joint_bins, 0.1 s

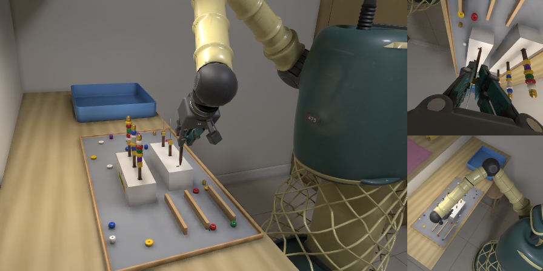R joints 130 3 48 99 -58 -95 -12, 657 -15 177, -8 -67 -74, 99 -15 3, 11. Torso joints 538. Camera 1023 678 499, -48 -79 -38, -87 50 6

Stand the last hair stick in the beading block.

128 129 128 129 126 127 127 0 128
